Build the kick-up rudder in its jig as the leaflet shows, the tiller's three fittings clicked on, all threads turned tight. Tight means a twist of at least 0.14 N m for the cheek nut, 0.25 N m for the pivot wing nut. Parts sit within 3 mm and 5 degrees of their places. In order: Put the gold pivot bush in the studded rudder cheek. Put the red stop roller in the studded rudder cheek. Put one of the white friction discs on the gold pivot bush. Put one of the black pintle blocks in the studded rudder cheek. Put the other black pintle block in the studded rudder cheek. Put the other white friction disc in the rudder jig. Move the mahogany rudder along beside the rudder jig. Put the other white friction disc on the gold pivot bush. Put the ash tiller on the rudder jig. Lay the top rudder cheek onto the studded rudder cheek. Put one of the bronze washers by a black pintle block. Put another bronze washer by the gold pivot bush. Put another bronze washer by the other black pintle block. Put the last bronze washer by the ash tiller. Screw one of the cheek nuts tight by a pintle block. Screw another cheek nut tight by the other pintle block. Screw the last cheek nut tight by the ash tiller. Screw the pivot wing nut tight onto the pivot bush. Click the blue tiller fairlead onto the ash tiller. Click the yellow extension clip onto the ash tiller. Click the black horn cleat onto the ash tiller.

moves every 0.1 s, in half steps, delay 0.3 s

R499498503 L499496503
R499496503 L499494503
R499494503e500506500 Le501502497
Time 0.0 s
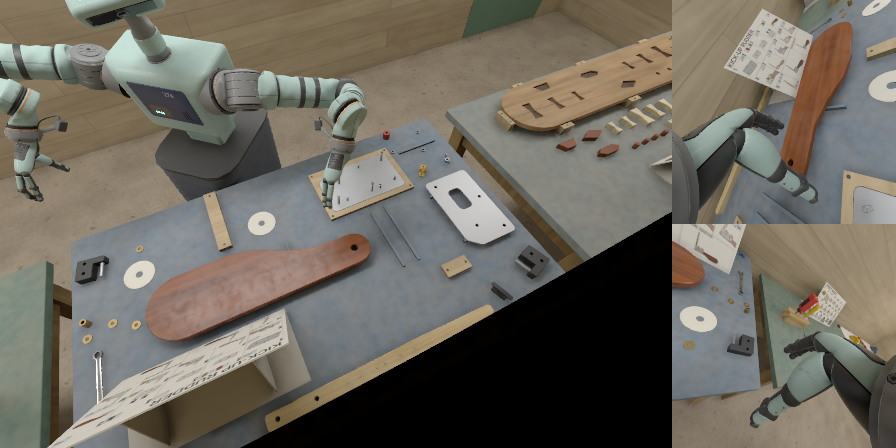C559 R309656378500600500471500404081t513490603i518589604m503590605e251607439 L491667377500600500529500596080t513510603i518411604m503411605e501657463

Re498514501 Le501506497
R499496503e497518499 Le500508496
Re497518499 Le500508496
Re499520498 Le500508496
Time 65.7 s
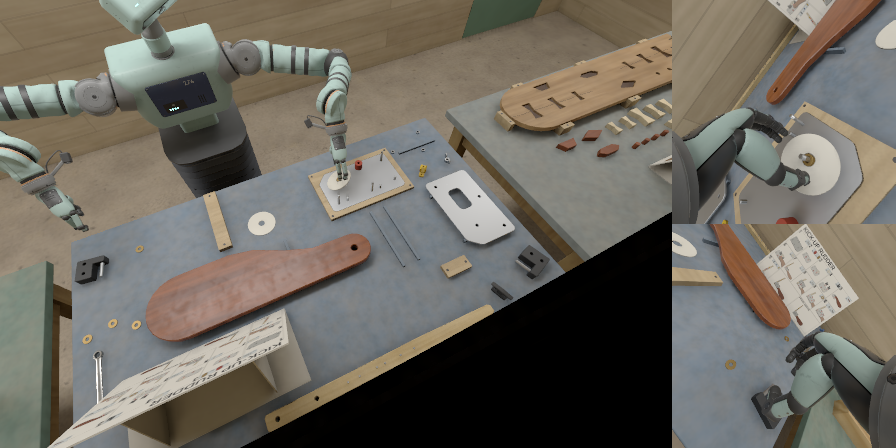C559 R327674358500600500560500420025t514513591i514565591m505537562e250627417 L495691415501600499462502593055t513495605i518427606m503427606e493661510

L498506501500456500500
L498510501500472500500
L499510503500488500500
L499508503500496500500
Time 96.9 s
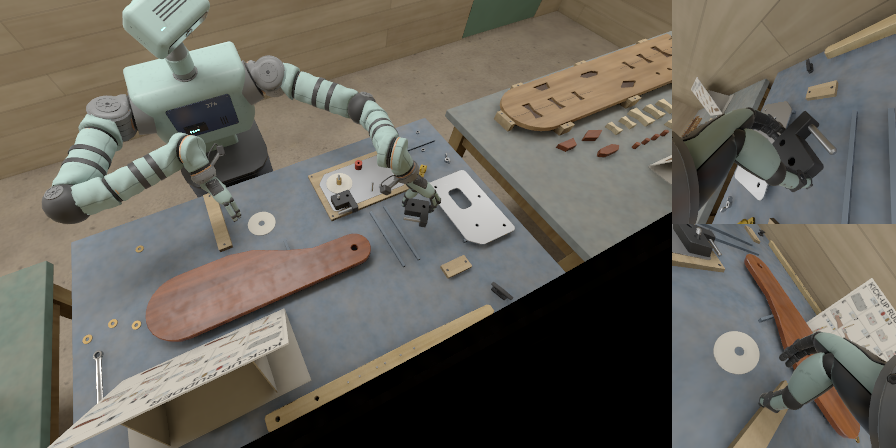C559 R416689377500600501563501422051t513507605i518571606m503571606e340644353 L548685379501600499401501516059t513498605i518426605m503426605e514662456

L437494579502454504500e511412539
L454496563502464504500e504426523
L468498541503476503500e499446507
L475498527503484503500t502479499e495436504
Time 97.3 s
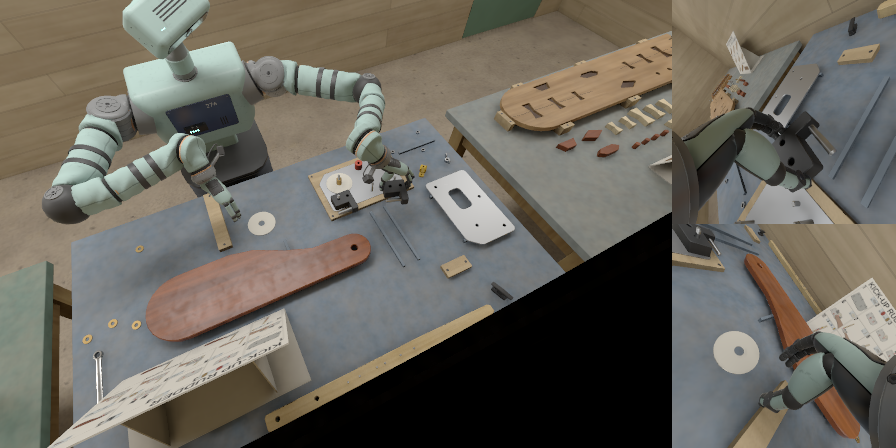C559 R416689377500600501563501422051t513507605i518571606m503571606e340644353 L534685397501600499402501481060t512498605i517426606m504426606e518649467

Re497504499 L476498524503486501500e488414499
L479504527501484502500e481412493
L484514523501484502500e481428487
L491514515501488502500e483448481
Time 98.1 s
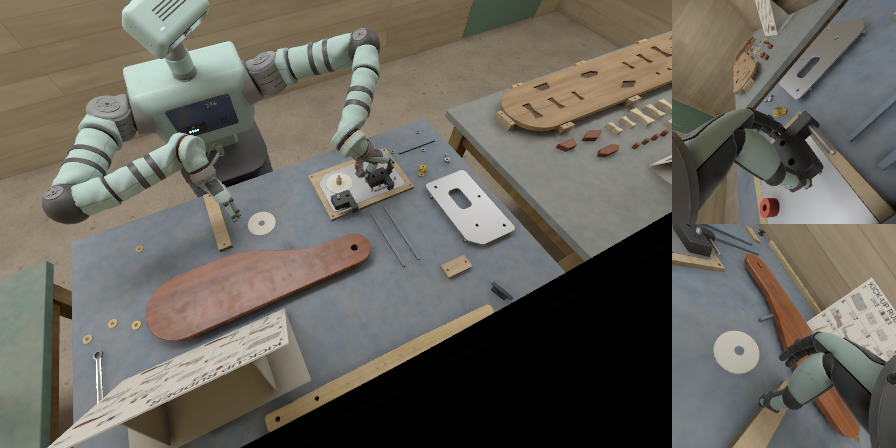C559 R416689377500600501563501422051t513507605i518571606m503571606e340644353 L526689407500600500409500459060t513498605i517426606m504426606e513622468

hold
hold
L497496503500502500500
L498498505
L497502503500502500500
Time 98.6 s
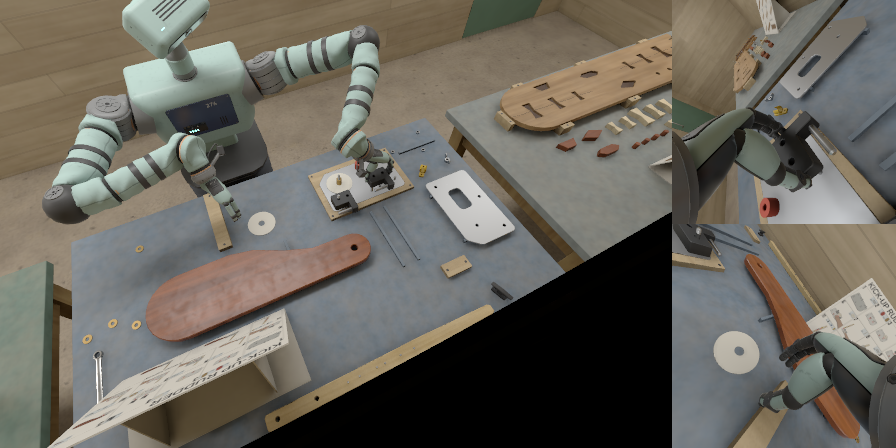C559 R416689377500600501563501422051t513507605i518571606m503571606e340644353 L526689407500600500409500459060t513498605i517426606m504426606e513621468

L496504502
L496504502
L498504501
L498504501t502478499m500508499
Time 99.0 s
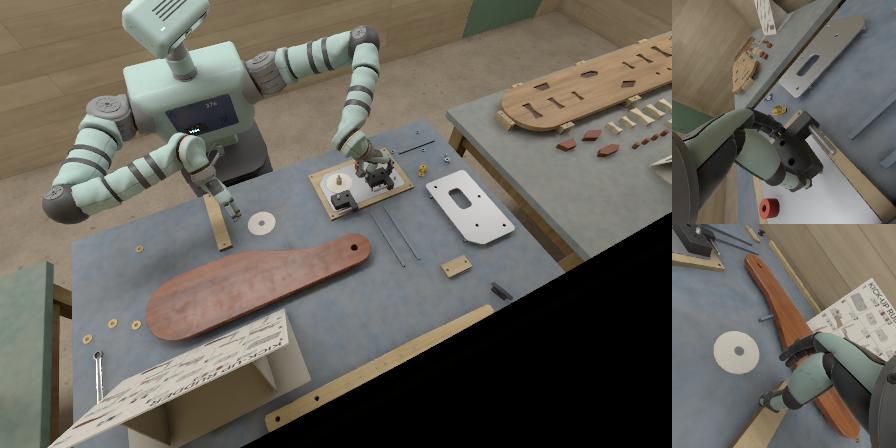C559 R416689377500600501563501422051t513507605i518571606m503571606e340644353 L526691408500600500408500460060t513498605i517426606m504426606e513622468

L496506502
L496512502
L496518502
L498520501
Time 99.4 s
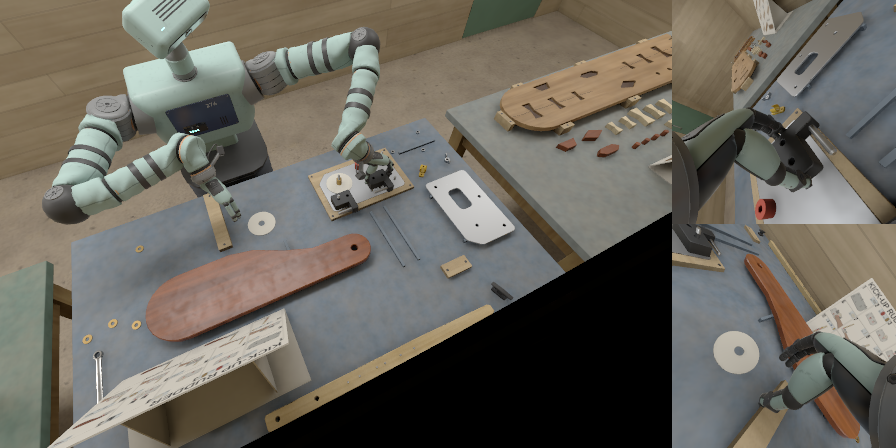C559 R416689377500600501563501422051t513507605i518571606m503571606e340644353 L526693408500600500408500460060t513498605i517426606m503426606e513622468

L498520501
L498518501
L496516502
L498514501
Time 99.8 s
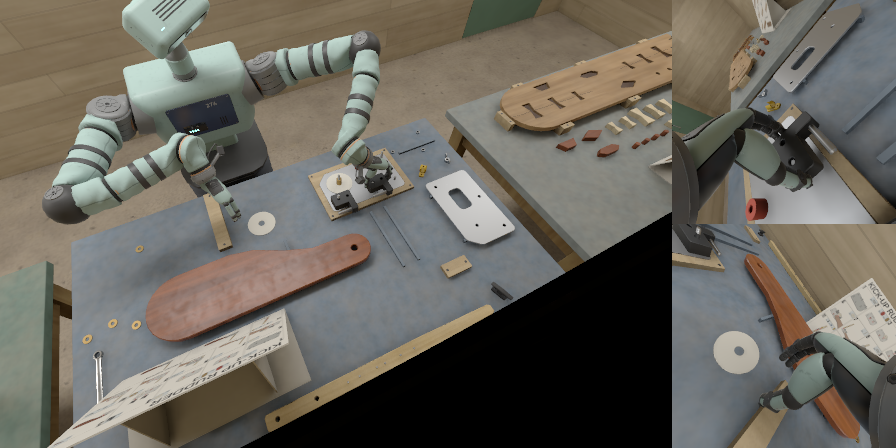C559 R416689377500600501563501422051t513507605i518571606m503571606e340644353 L526699408500600500408500460059t513498605i517426606m503426606e514624466

L498512501
hold
hold
hold
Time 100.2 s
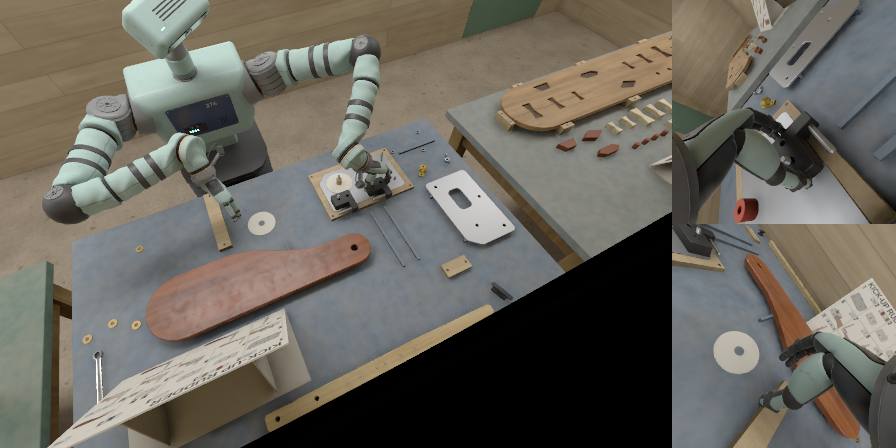C559 R416689377500600501563501422051t513507605i518571606m503571606e340644353 L526703408500600500408500460059t513498605i517426606m503426606e514626465

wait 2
L498498501t501489500i500507500m500504499
Lt500501500i500501500m500501500
Li500499500m500499500
Lt500501500i500498500m500498500
L496496502t500501500i500498500m500497500
Lt500502500i500497500m500497500
Lt500503500i500497500m500496500
Li500495500m500495500
Lt500501500
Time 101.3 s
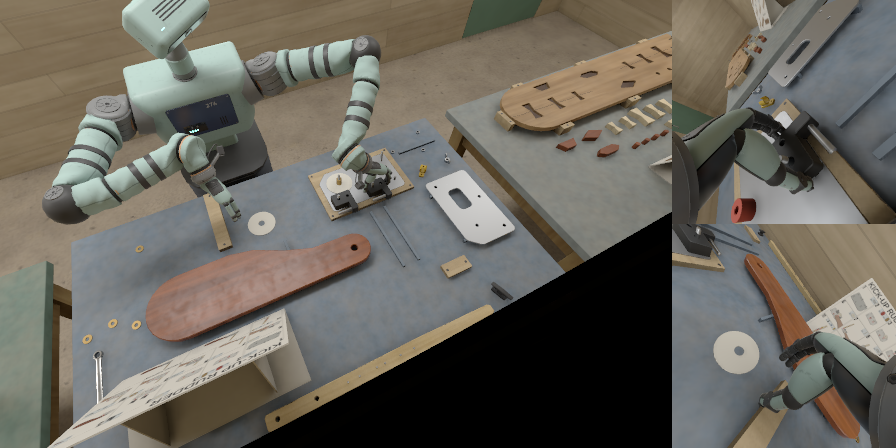C559 R416689377500600501563501422051t513507605i518571606m503571606e340644353 L526703408500600500408500460067t513502605i517423606m503422605e514626465

hold
L498490501
L498480501
L496470502
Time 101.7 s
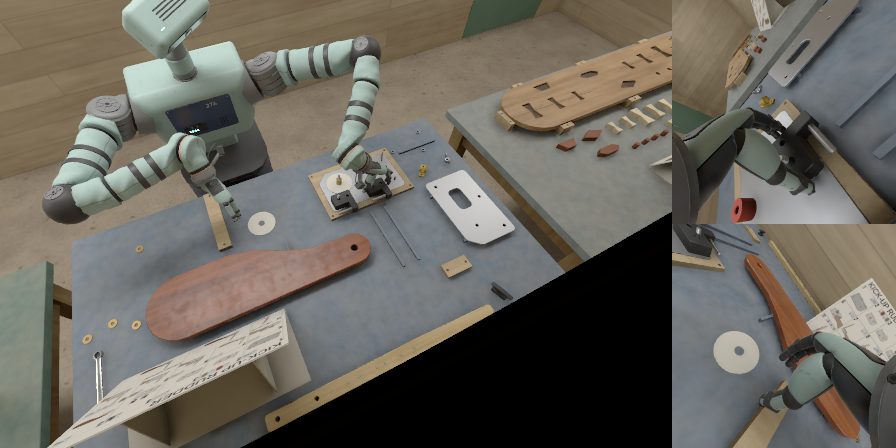C559 R416689377500600501563501422051t513507605i518571606m503571606e340644353 L526703408500600500408500460073t513504605i517418605m503418605e514626465

L496460502
L498452501
L498448501
L496458502
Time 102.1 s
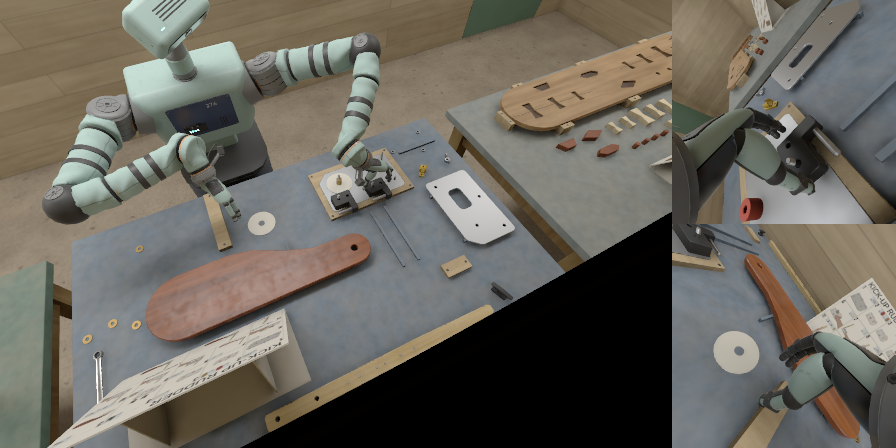C559 R416689377500600501563501422051t513507605i518571606m503571606e340644353 L526696408500600500408500460073t513504605i517418605m503418605e514624467

hold
L498492501
hold
hold
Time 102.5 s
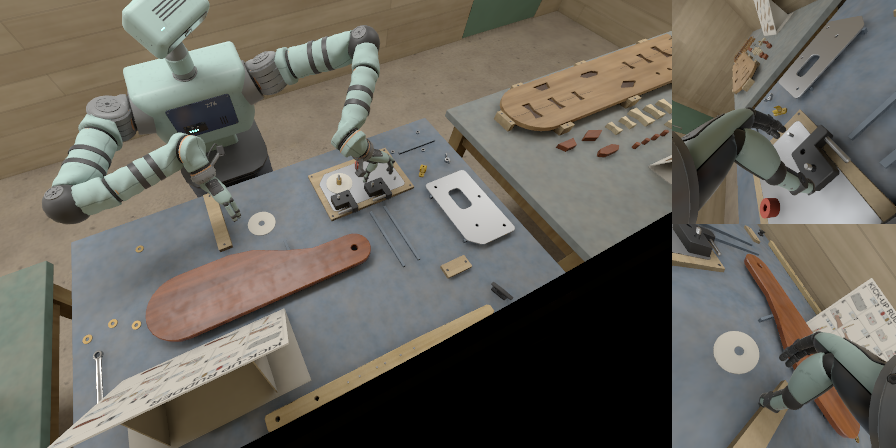C559 R416689377500600501563501422051t513507605i518571606m503571606e340644353 L526689408500600500408500460073t513504605i517418605m503418605e513621469

hold
Li500499500m500501500
Lt500502500i499498500m500512498
Lt499504499i497495499m501534485
Lt500506499i496494499m501540470
Lt500505499m502532460
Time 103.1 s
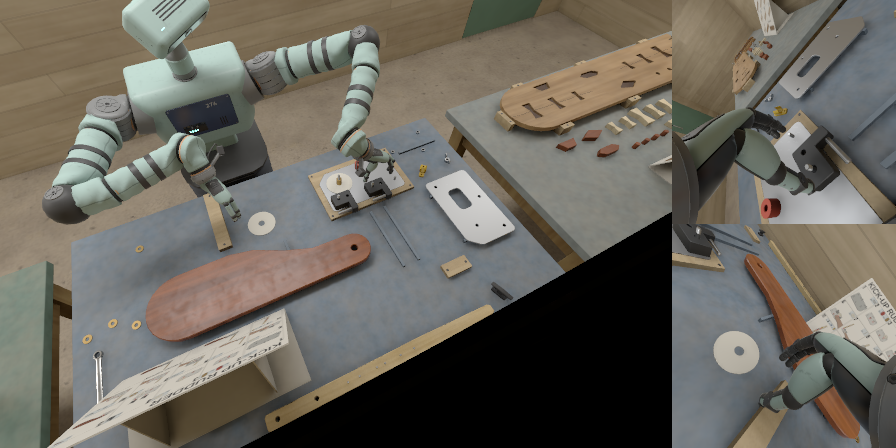C559 R416689377500600501563501422051t513507605i518571606m503571606e340644353 L526689408500600500408500460072t513504605i517417605m503421605e513621469

Li498498499
hold
hold
hold
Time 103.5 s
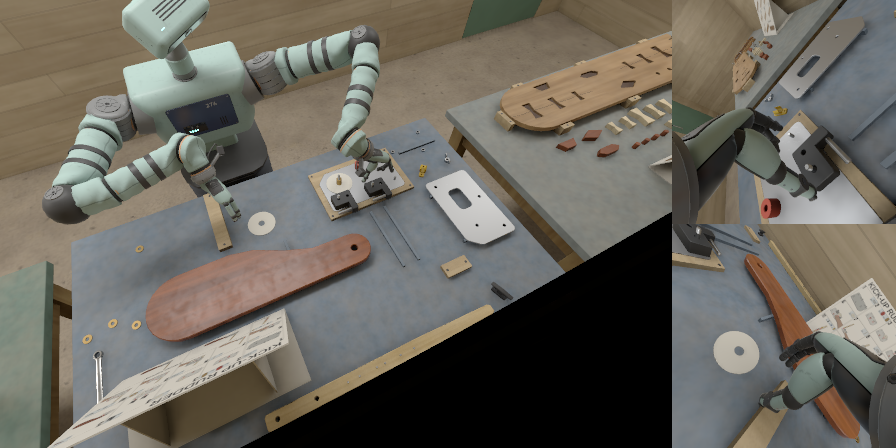C559 R416689377500600501563501422051t513507605i518571606m503571606e340644353 L526689408500600500408500460060t513510603i514412604m504462571e513621469

R476492487 L474496486500514500500t500495501i500505500
R452488471 L447496469500530500500t500491500i500511493
R431484459500502500500 L424494458499542498500t500489495i500511491
R420480451 L410492451500550500500t500487488i500508488
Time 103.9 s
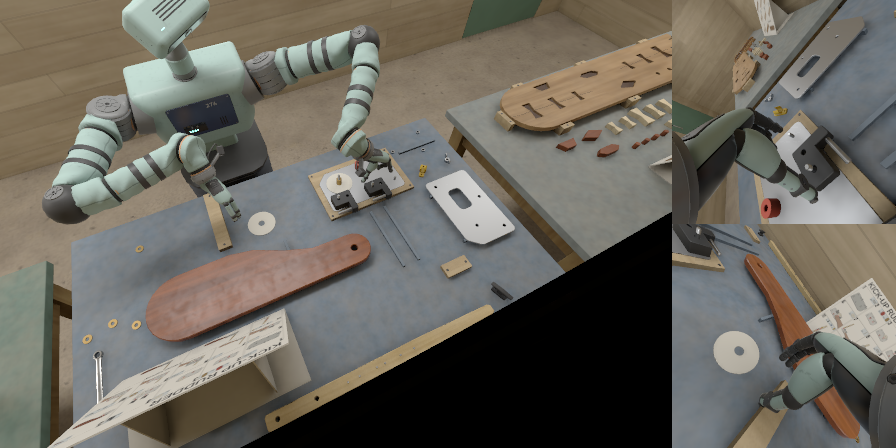C559 R416689377500600501563501422051t513507605i518571606m504571606e337644353 L525689407500600500408500461058t513510603i513414605m505464563e513621468

R418480450500502500500 L403494452500554500500t500488487i500507489
R418480450 L402496454498556501500t500489491i500503494
R418480450500502500500 L402496459499556503500t500496496i500503497
R417478448 L400494464501554502500t500497498i500503499
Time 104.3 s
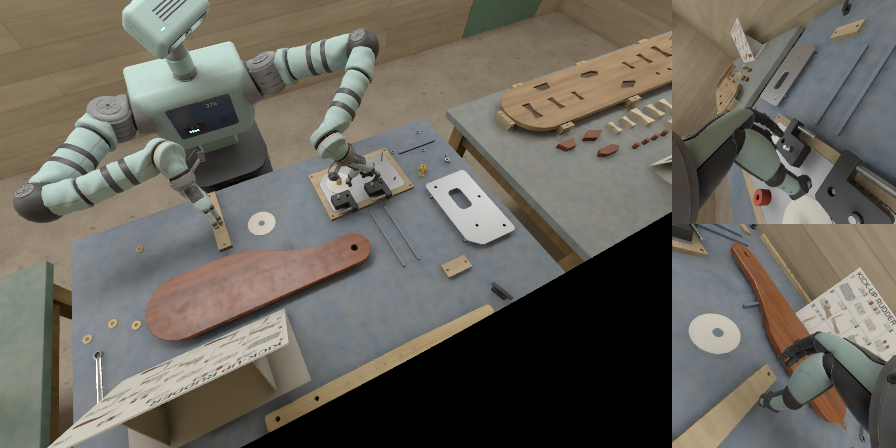C559 R401686367500600501562500421051t513507605i518571606m504571606e314643356 L508689397501600501400501494037t513495597i513428596m505464563e512620460

R417478448498502501500 L396494470498554501500t500498499i500501500
R417480448 L394496476498554501500t500494499i500505499m500500498
R420480449500502500500 L395496486501554502500t500498500i500502500m500499500
R420480449500504500500 L394496493499556503500t500495499i501506498m500500498
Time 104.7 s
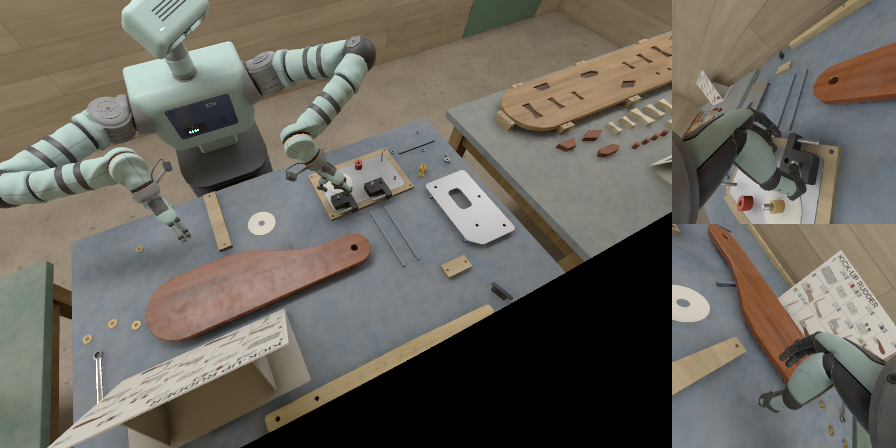C559 R380681353500600500561500421051t513507605i518571606m504571606e291639368 L484688387501600500409501541026t513488591i513433591m505464563e509620450

R418480450 L393496502499556503500t500502500i500499500m500500501
R420478451 L395496511501554502500t500502500
R426480454 L397502514501554502500
R435484459498502501500 L398510513499554503500
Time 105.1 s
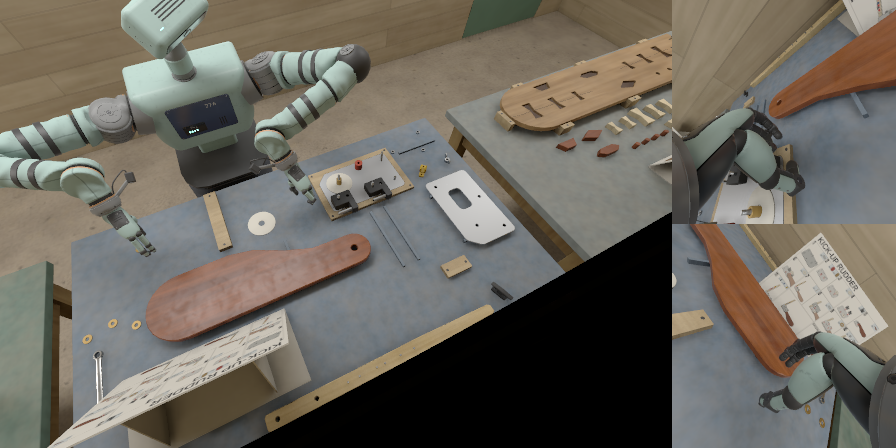C559 R364678343501600500559500420051t513507605i518571606m504571606e277631384 L463688385501600500430501571021t513484590i514437590m505463561e504621440

R453488469 L413528511499552503500
R467490480 L432546511501546502500e490550463
R483492492 L464550508499532503500e497546479
L489544505499516503500e507544492
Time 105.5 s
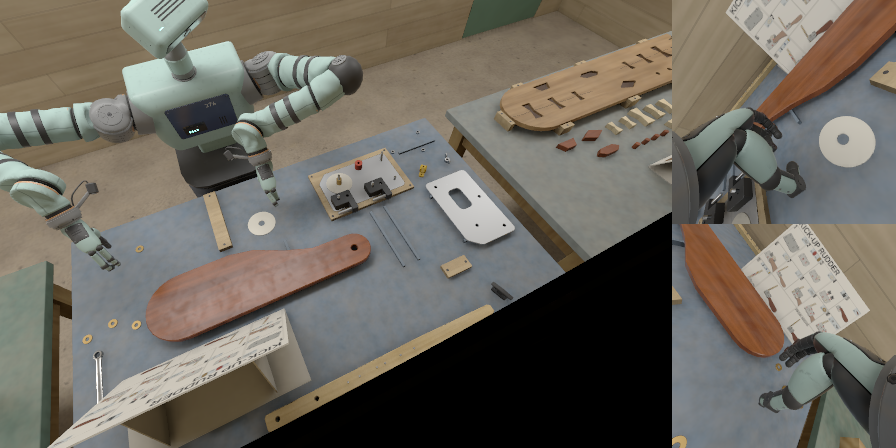C559 R348674332501600500559499419051t513507605i518571606m504571606e273625393 L438691387501600500468500595024t513486590i513435591m505464563e499625430

L500526504501506502500e505530498
L501508502
L501498502
hold
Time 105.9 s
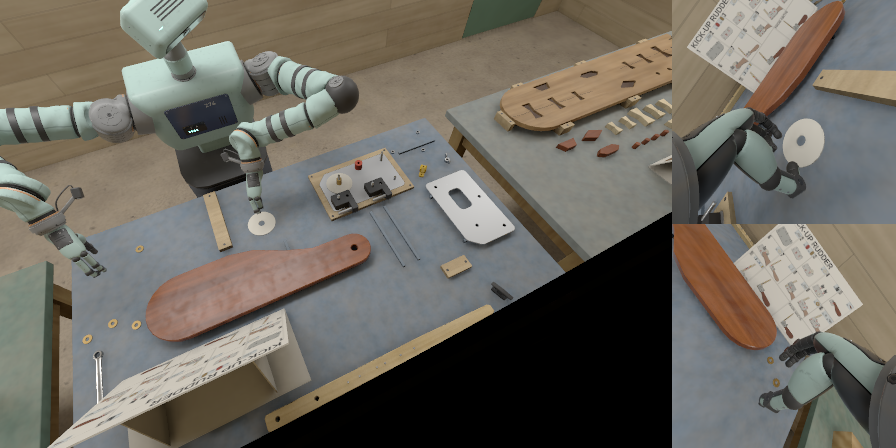C559 R345674330500600500559499419051t513507605i518571606m504571606e272624394 L433700388500600500483500599025t513486590i513435591m505464563e499633427

hold
L501498502
hold
hold
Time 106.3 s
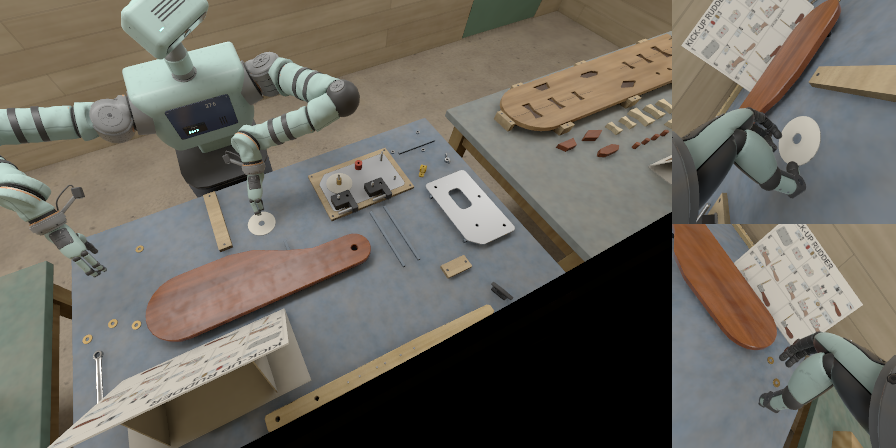C559 R346674330500600500559499419051t513507605i518571606m504571606e272624394 L433701388500600500484500599025t513486590i513435591m505464563e499633427

R501496502
hold
L502498504
L503498503
L503498503
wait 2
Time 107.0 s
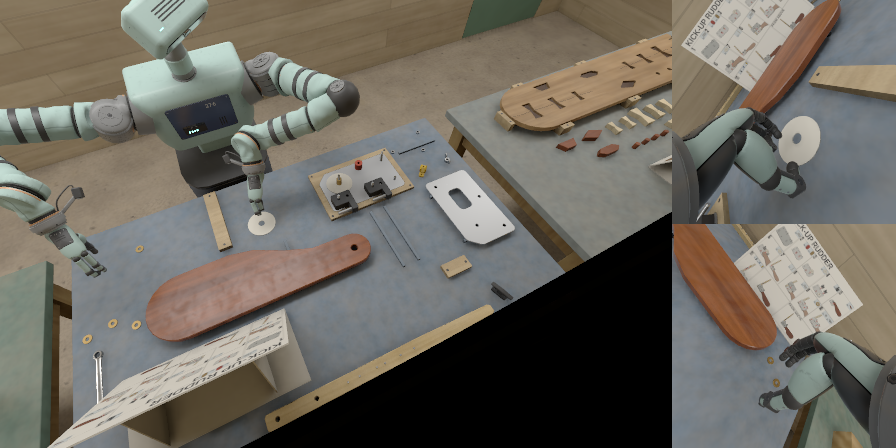C559 R346674330500600500559499419051t513507605i518571606m504571606e272624394 L433701388500600500484500599025t513486590i513435591m505464563e499633427

L497512493
L495526485
L497532488498502501500
L498532495
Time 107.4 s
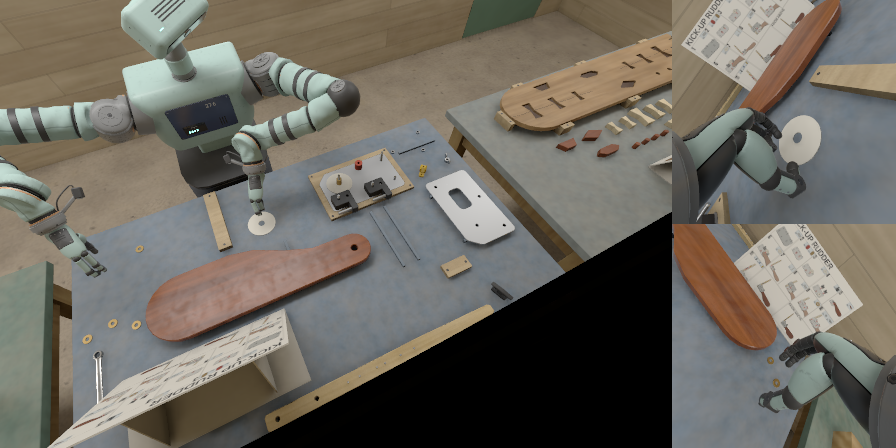C559 R346674330500600500559499419051t513507605i518571606m504571606e272624394 L433703386500600500484500599025t513486590i513435591m505464563e499635426

L500526500
L501520502
L500516504
L500514504
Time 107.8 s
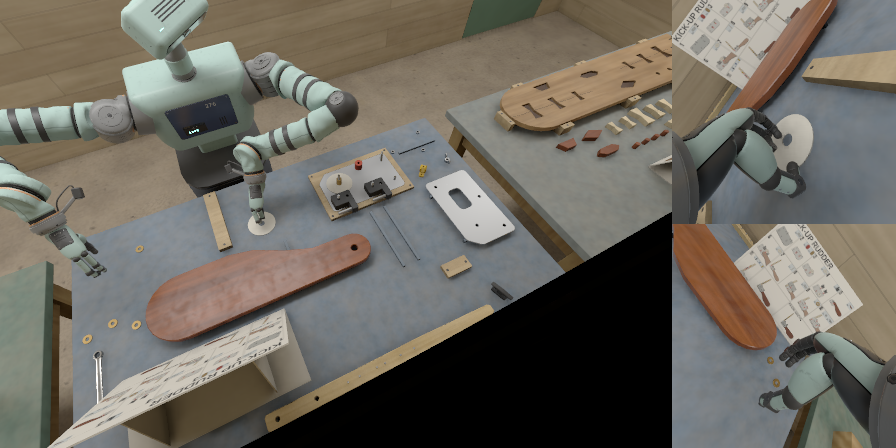C559 R346674330500600500559499419051t513507605i518571606m504571606e272624394 L433710385500600500484500599025t513486590i513435591m505464563e498641424

L501508502
Li500500501
hold
hold
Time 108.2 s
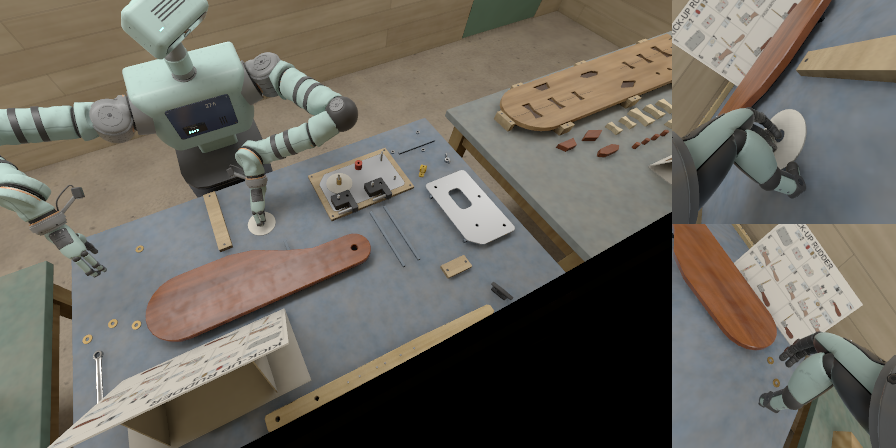C559 R346674330500600500559499419051t513507605i518571606m504571606e272624394 L433712385500600499484500599024t513486590i513435591m505464563e498644424

Lt501496500i501504501
hold
Li501505500
Li500505501
Lt500498501
Li500504501
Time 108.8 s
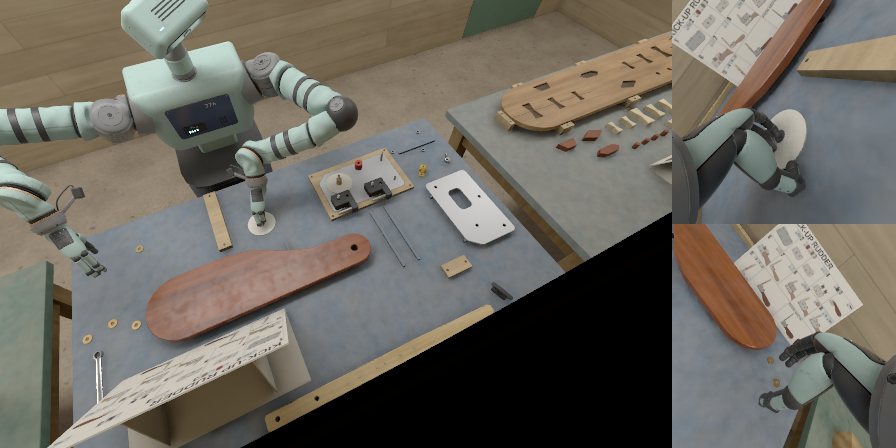C559 R346674330500600500559499419051t513507605i518571606m504571606e272624394 L433712384500600499484501599021t514484590i514437591m505464563e498644424

Lt500501500i500501500
Lt500499499i500503499m500500498
Lm500500497
Lt500497500i500505500
L500500504t500497500m500500497
hold
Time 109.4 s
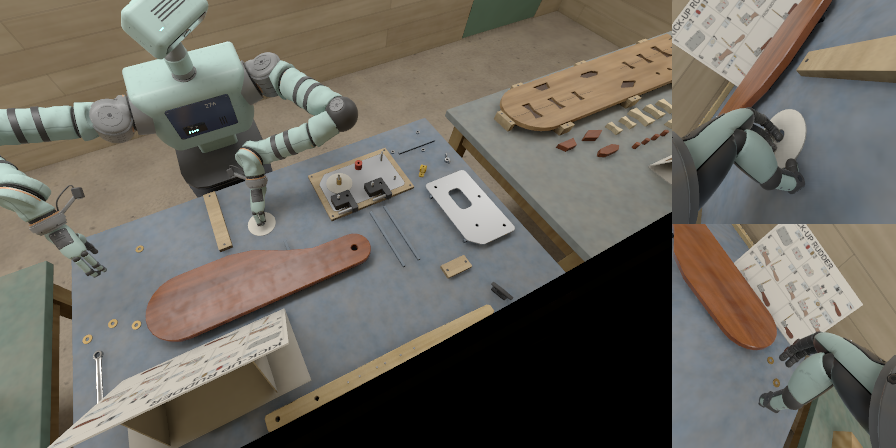C559 R346674330500600500559499419051t513507605i518571606m504571606e272624394 L433713384500600499484501599018t514483590i514440591m505464561e498644424

L502498504
L502496504
L502490504
L500484504t500495499i501506498m500500499
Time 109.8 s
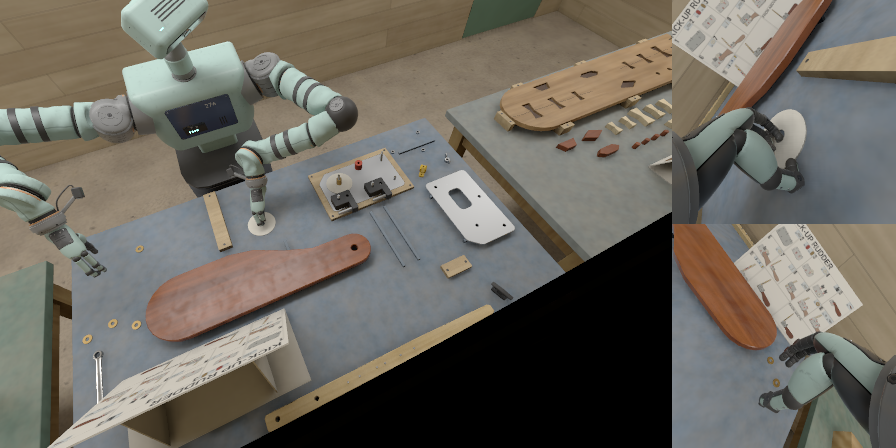C559 R346674330500600500559499419051t513507605i518571606m504571606e272624394 L433712385500600499484501599018t514482591i514440592m505464558e498644424

L499478503t500494498i501507497m500500498
L501476502
L501468502t500492498i501508497m500500498
L501454502
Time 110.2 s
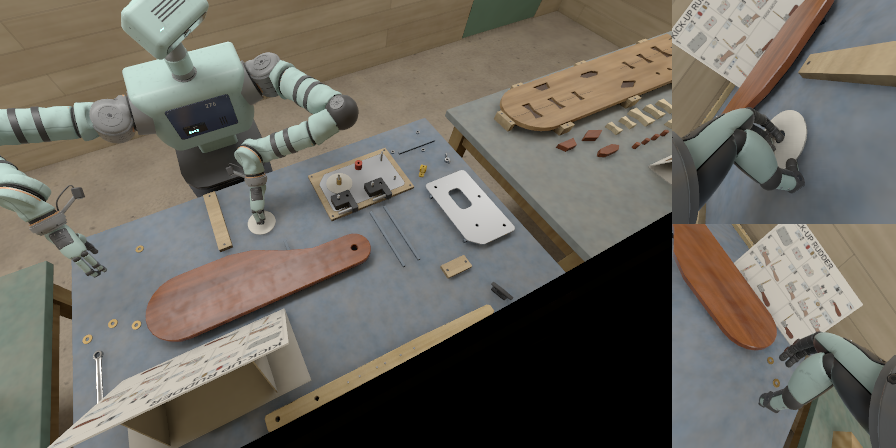C559 R346674330500600500559499419051t513507605i518571606m504571606e272624394 L432710385500600499485500599018t514482591i514441592m505464557e498641424

L508438503500494500500t501491497i502510496m500500498
L521422502500482500500
L544428500500472500500
L575446496500466500500m500499498
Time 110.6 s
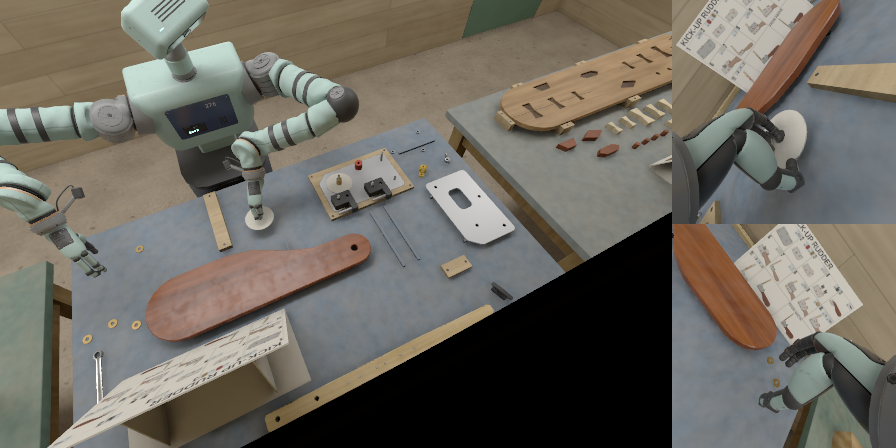C559 R346674330500600500559499419051t513507605i518571606m504571606e272624394 L433700385500600499483501598018t514482591i514441592m505464555e499634427

L596466494500462500500
L605484494502462499500
L608494495501462497500
L607496493499462498500
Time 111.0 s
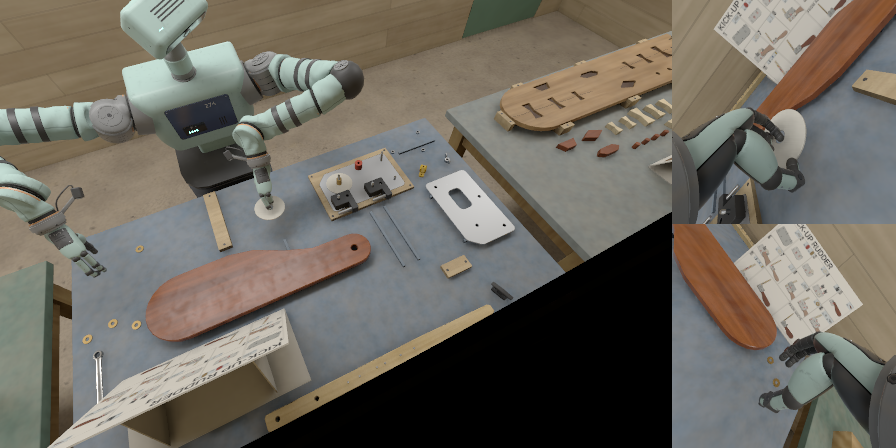C559 R346674330501600500559499419051t513507605i518571606m504571606e272624394 L448688384499600499459500591018t514482591i514441592m505463553e504624437

L605498494499462498500
L606500496499462498500
L607498493499462498500
L607498493499462498500e506498523
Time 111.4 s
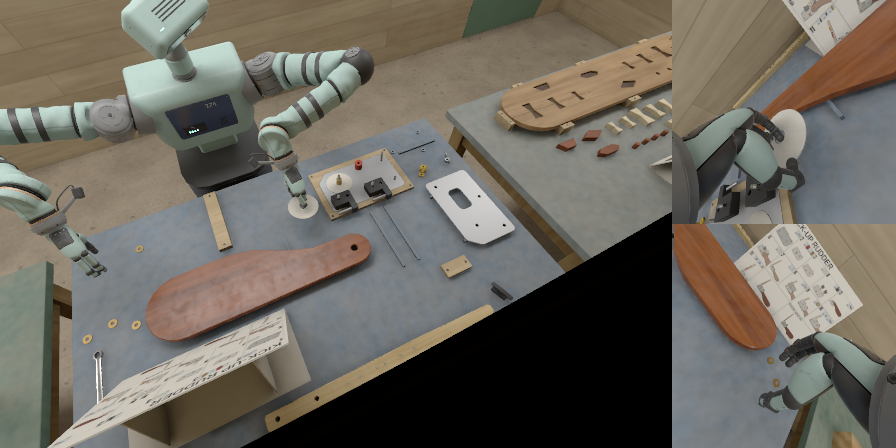C559 R346674330500600500559499419051t513507605i518571606m504571606e272624394 L471688382499600500435500576018t514482591i514441592m505463553e510624450

L607500493501462497500
L605500494501462497500
L606506496499462498500
L605514494499462498500
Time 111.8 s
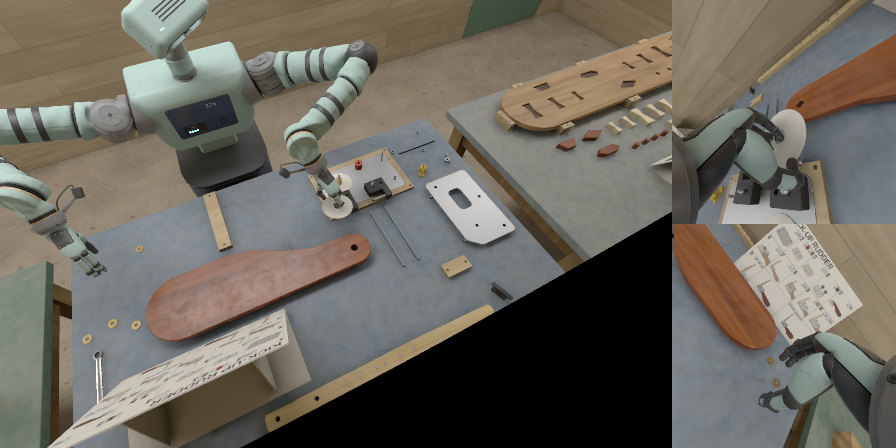C559 R346674330500600500559499419051t513507605i518571606m504571606e272624394 L495688380500600500416500554018t514482591i514441592m505463553e512625456

L594530494499464498500
L579548495499466498500
L556556498499470498500
L529552500499478498500
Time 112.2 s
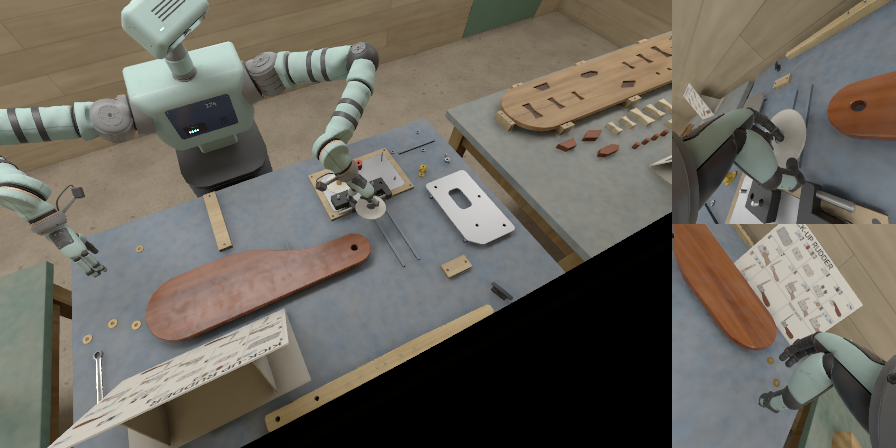C559 R346674330500600500559499419051t513507605i518571606m504571606e272624394 L517692379499600500404499528018t514482591i514441592m505463553e513628456

L510538502499486498500
L502516504
L499502503
Lt499492497
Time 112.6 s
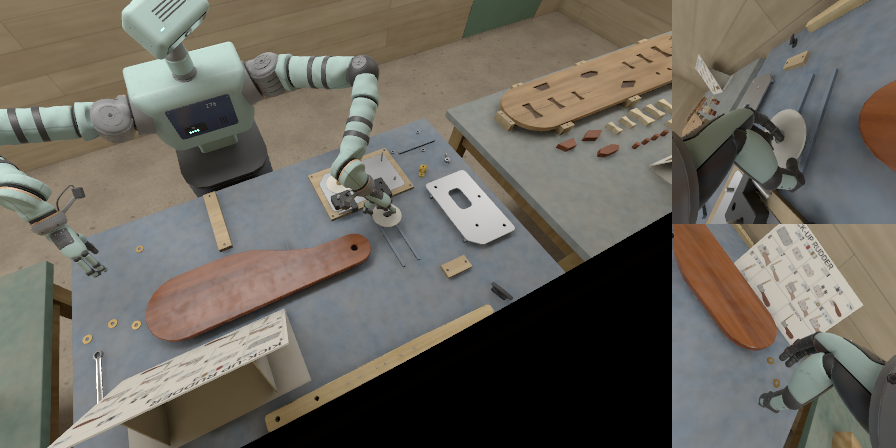C559 R346674330500600500559499419051t513507605i518571606m504571606e272624394 L525703378500600500401500511018t514482591i514441592m505463553e513633451

hold
hold
L500514500
L500528500
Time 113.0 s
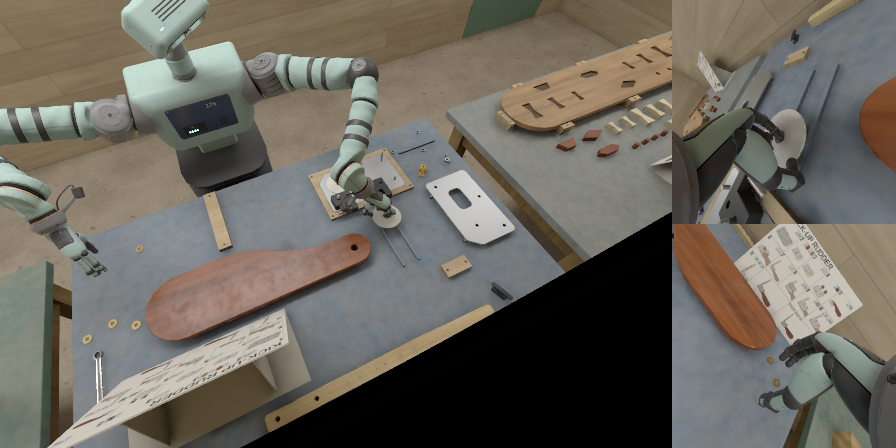C559 R346674330500600500559499419051t513507605i518571606m504571606e272624394 L525703378500600500401500510018t514482591i514441592m505463553e513633451

L501526502
L499518503
L499514503
L499512503
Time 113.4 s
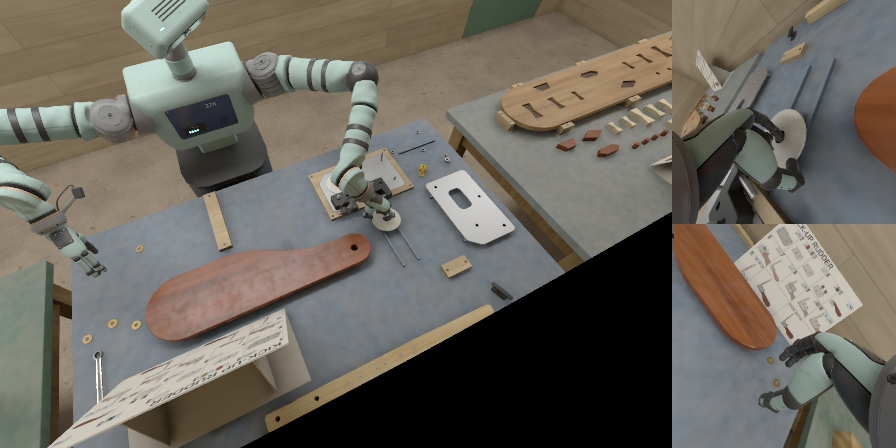C559 R346674330500600500559499419051t513507605i518571606m504571606e272624394 L525708378500600500401500510018t514482591i514441592m505463553e513636450

hold
hold
hold
L501506502
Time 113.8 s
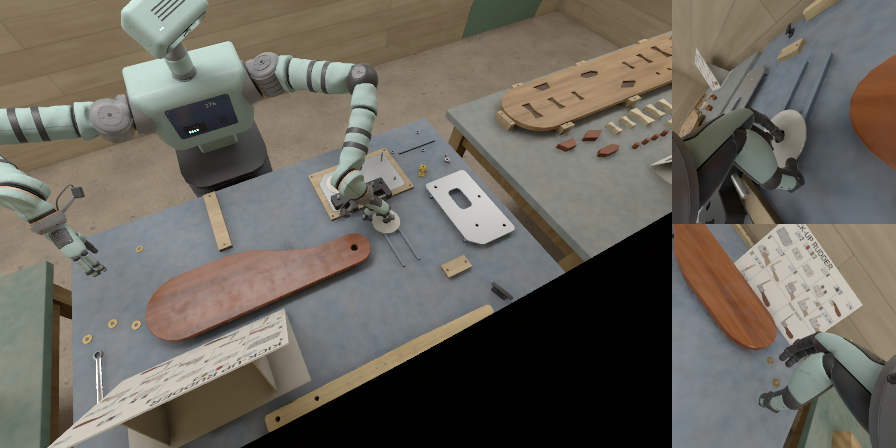C559 R345674331501600499559499419051t513507605i518571606m504571606e272624394 L525710378500600499401500510018t514482590i514440592m505463553e513637449

Lt500494499i501508497
Lt500498500i500503500
Lt500501500i500499500
Lt500502500
Lt500503500i500498500
Lt500503500i500497500
Lt500504500i500496500
Lt500502500i500495501
